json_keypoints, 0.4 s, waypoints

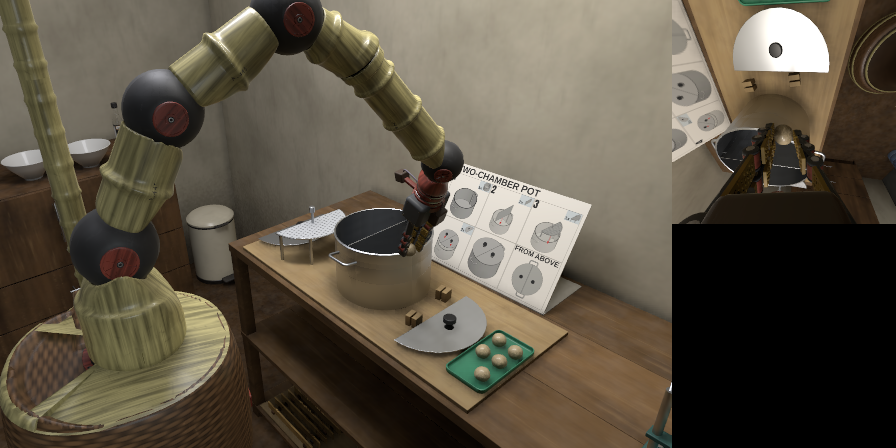R 652 129 231, 4 43 -90, -95 -26 -17, 29. Base. Camera 51 -800 860, 36 81 -46, 91 -42 -3
{"arm": {"points": [647.3, 76.7, 338.7, 675.5, 135.2, 234.9, 628.8, 122.3, 226.5]}, "base": [0.0, 0.0, 0.000]}

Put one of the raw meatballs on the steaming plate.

{"arm": {"points": [635.6, 233.0, 369.5, 664.1, 292.3, 266.2, 617.4, 279.9, 257.9]}, "base": [-0.1, 0.0, 0.000]}
